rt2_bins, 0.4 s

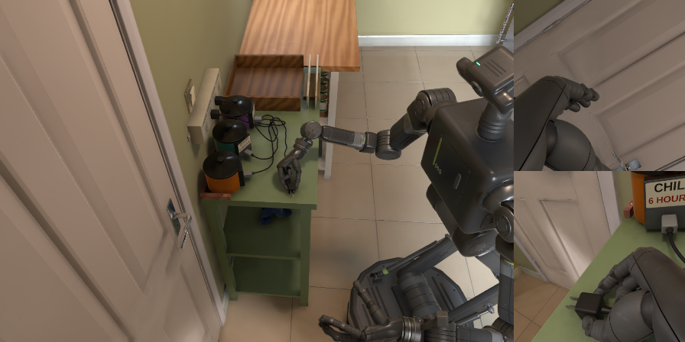R 458 -292 871, 5 76 -65, 100 -7 0, 11, tips 15 27 124, 16 63 125, 7 44 64, -10 41 57, -22 41 52. L 476 300 1141, 55 -82 16, -83 -56 -2, 96, tips 15 12 123, 21 -106 124, 4 -106 125, -13 -107 122, -28 -104 102. Base. Camera 675 698 2056, -7 -68 -73, -98 18 -7

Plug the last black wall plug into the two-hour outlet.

0 128 128 138 128 128 119 255 130 144 120 131 113 119 128 128 128 128 129 128 128 128 128 128 128 128 128 128 128 0 128 128 128 128 128 128 128 128 128 128 128 128 128 128 128 128 128 128
